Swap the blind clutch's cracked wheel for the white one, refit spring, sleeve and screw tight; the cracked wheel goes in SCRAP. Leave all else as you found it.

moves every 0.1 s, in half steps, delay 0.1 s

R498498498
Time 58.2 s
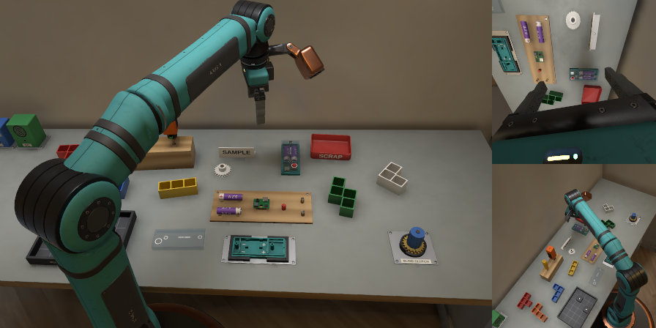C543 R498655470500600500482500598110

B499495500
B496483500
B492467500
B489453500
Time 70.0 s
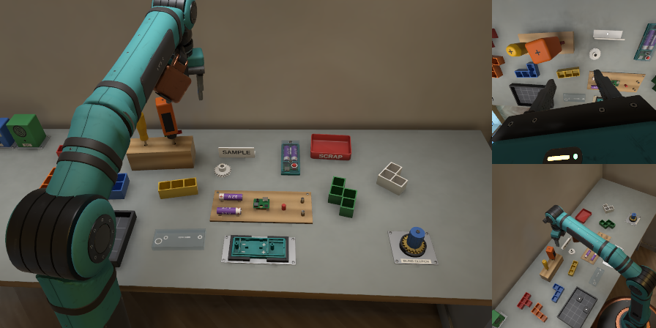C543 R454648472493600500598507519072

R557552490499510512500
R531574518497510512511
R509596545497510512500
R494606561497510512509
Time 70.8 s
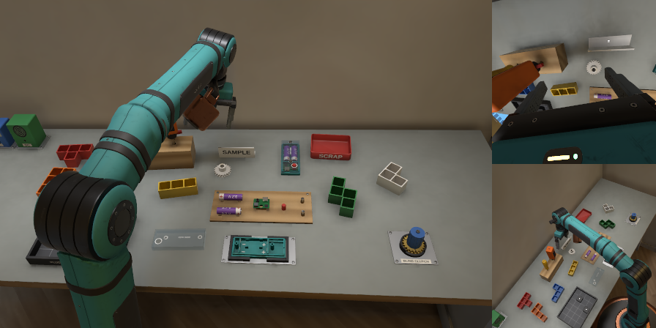C543 R463676482478598498597522507109

R492552525500504506500
R491540513
R486528501
R480520496
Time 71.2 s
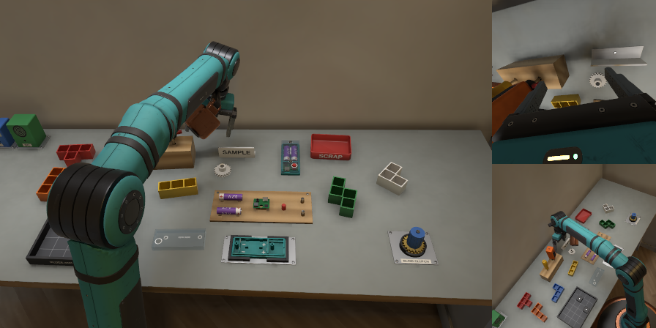C543 R461686487475597499597525504109

R473510492
R473502492
R479498494
hold
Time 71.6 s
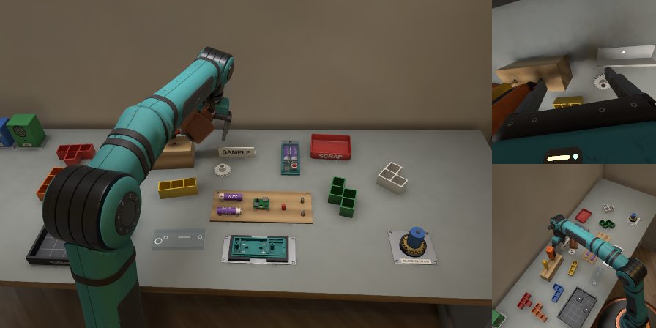C543 R457689486475597499597525504109

R496496496
hold
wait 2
R510488501
R520474503
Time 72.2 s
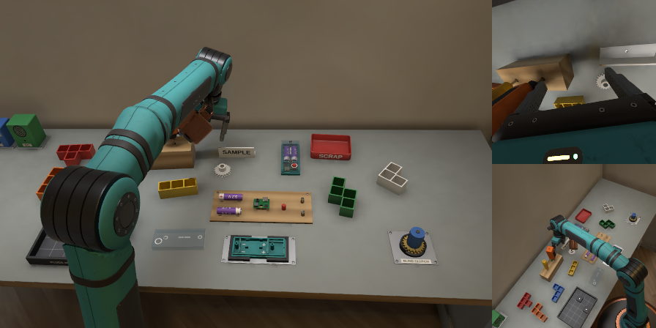C543 R457689486475597499597525504109

R526450494
R521430480502498496500
R515408459501494492500
R510396441503490488500
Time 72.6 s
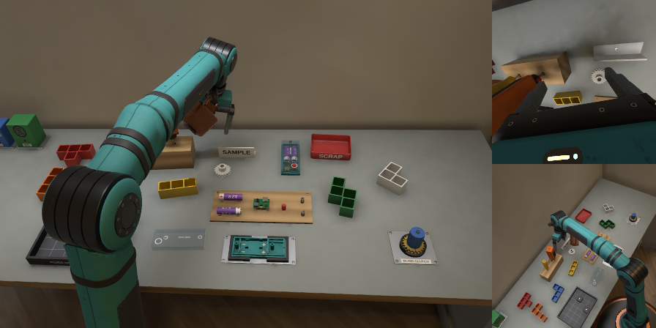C543 R461680485476597499597524505109

R509390431503490486500
R509388429503490486500
R503392434501490486500
R494400446501490486490
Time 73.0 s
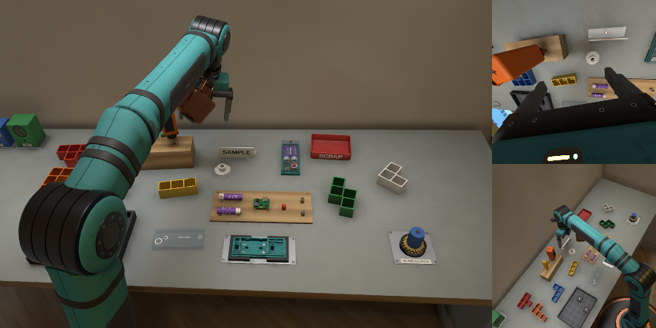C543 R463661474483599500598517511109

R472422472501490486500
R448444500501490486479
R422468532501490488500
R404484553501490488489
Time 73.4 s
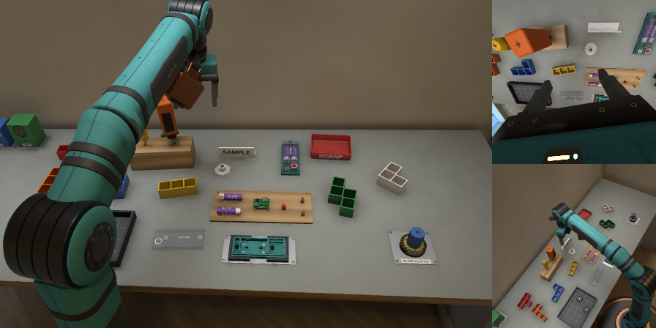C543 R458649470492600499598508517087

R398494564501492490500
R404498563501492490495
R421498550502494494500
R442498534502494496500
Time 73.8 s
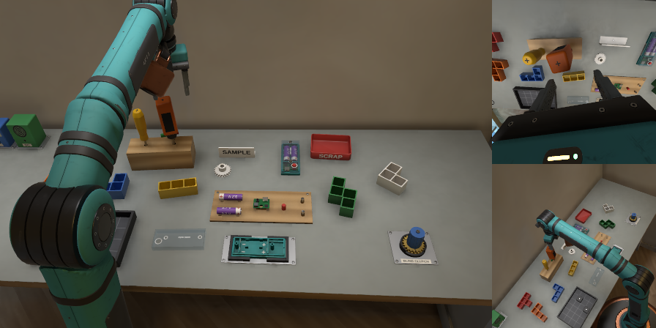C543 R441648480499600499597501522071

R467498518
hold
hold
hold
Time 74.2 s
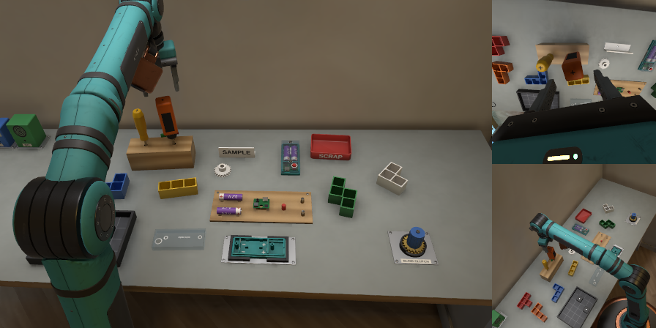C543 R435648484500600500597500524071

R498518498500502500500
R498540500
R498566500
R498576500
R498580498
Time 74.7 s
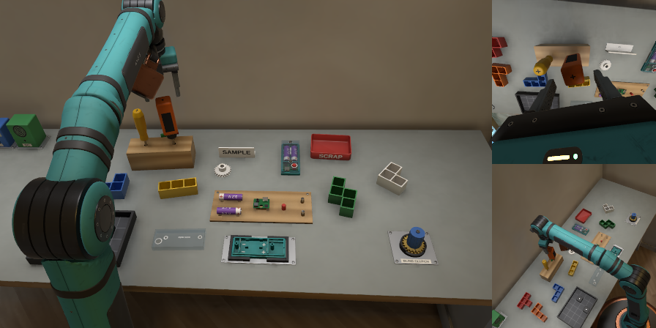C543 R435654484500600500597500523071

R498574498
R498560496
R498544498
R498524496
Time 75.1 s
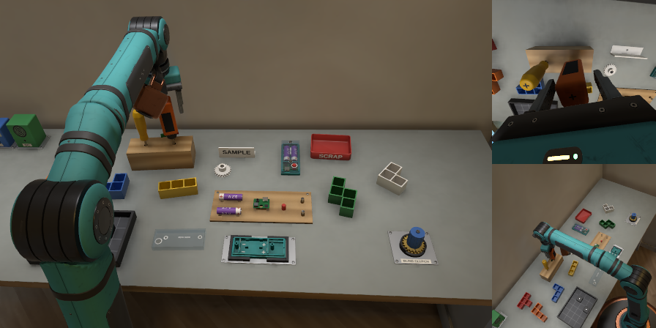C543 R435667485500600500597500523071

hold
hold
hold
R500498498500500500460
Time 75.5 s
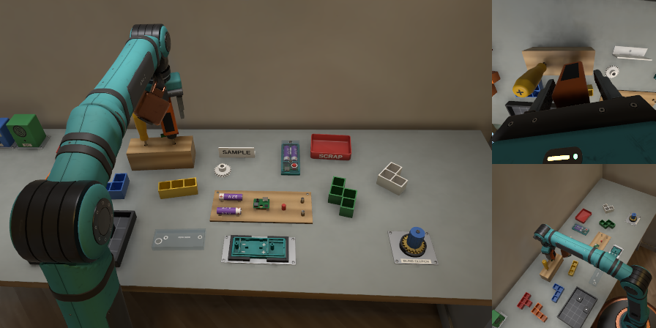C543 R435671484500600500597500523071

R500498498500500500460
R498498498500500500460
R498496498500500500460
R496496498500500500490
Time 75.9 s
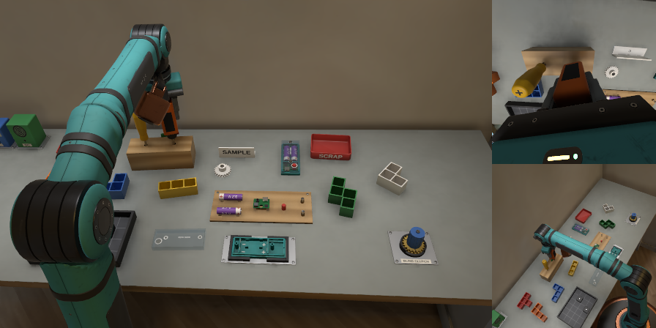C543 R436671485500600500597500523042

R498496498500500500490
R498496496500500500490
hold
hold
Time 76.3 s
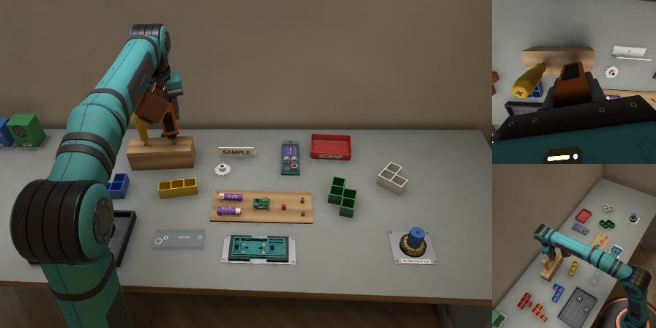C543 R435671485501600500597500523042

hold
R498496498
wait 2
R498480498
R498464498
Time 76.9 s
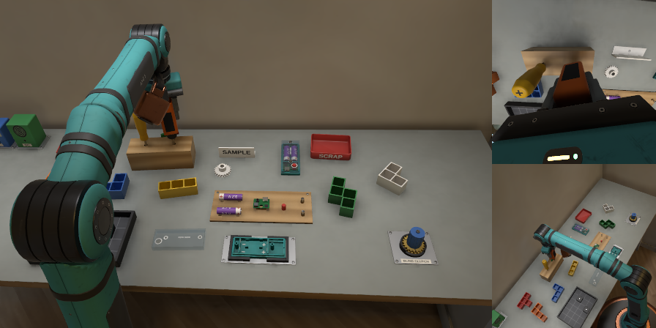C543 R436671485501600500597500523042

R498444496
R498434496
R498432496
R498432498
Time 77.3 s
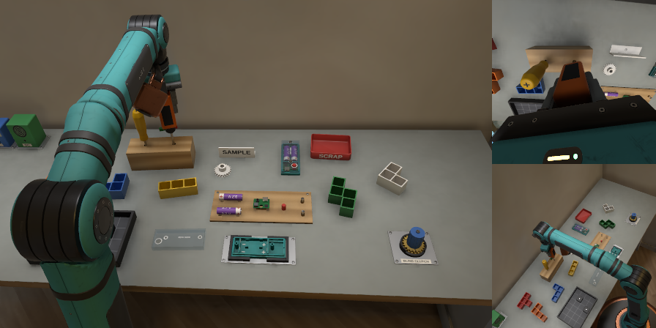C543 R435664484500600500597500523042

R498434498
R500434498
R508434493
R523440484
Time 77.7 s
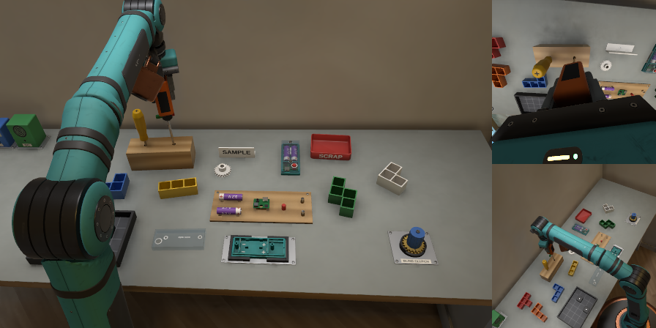C543 R435652484500600499597500523042

R550456468
R577476452502500500500
R600490440
R611496434
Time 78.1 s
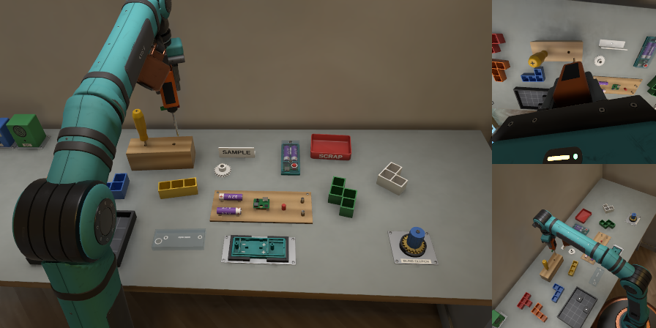C543 R443645481500600500597500523042

R617498431
R617500429
R619498429
R619498429
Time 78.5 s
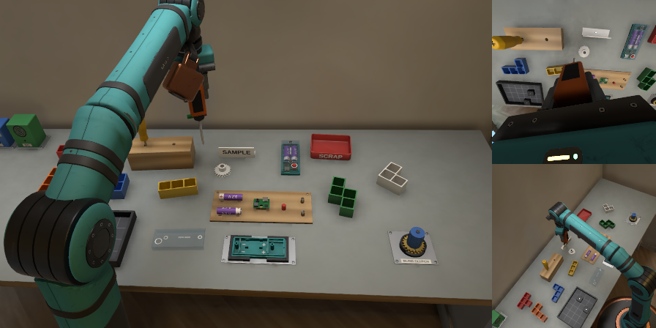C543 R463645469499600500597500524042

R619498429
R619500429
R619498431
R619498431
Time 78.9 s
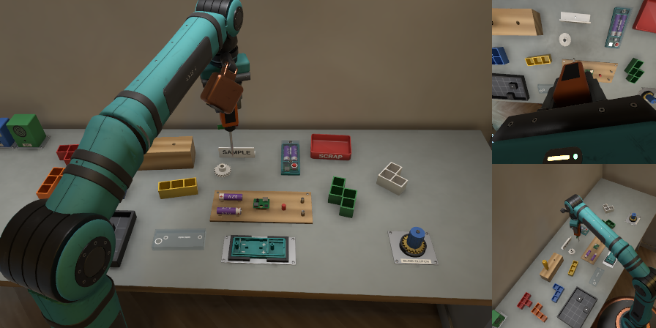C543 R484646458499600500597500524042

R619498429
R619498429
R619498429
R621498431
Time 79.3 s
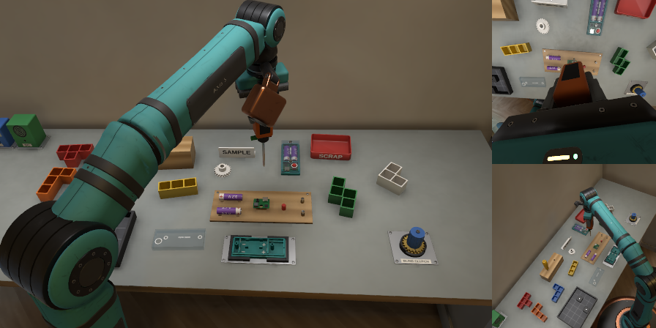C543 R505646446499600501597500524042

R621498429
R621498429502500500500
R619498429
R619500431
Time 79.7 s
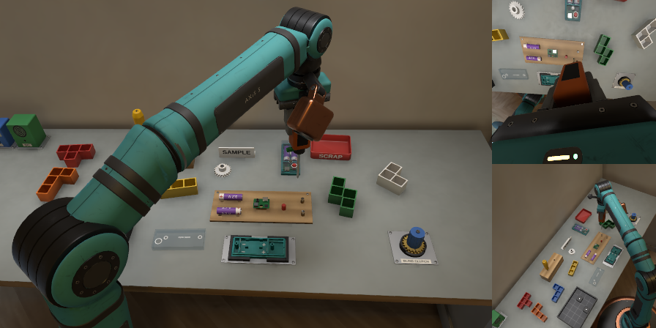C543 R526646434499600501597500524042

R619500431
R621498429
R621500429
R621498429
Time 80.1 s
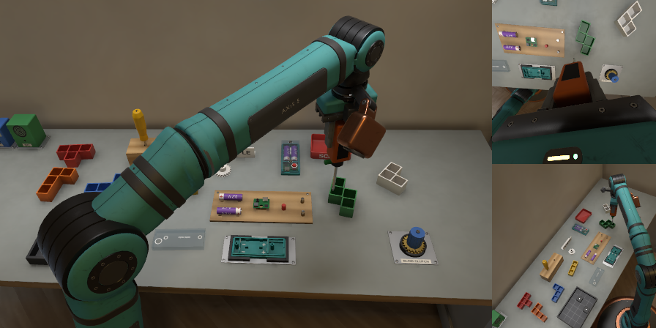C543 R547647423499600502597501524042

R621500431
R621498431
R619500431
R615500431
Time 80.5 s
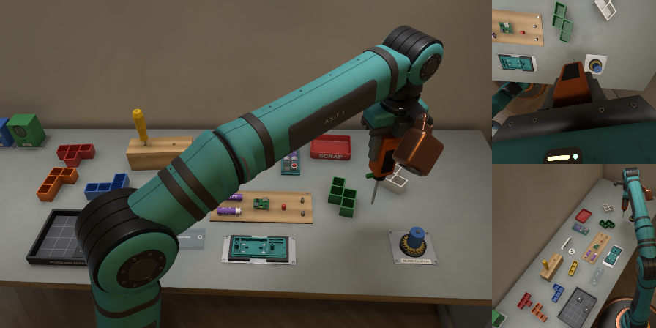C543 R568647411499600502597501524042

R602500438
R584504450
R558514466
R533524480
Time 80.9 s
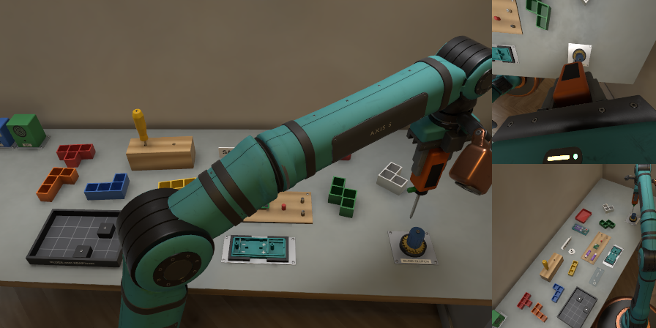C543 R586648401499600502597501524042

R513518489
hold
R500498498
hold
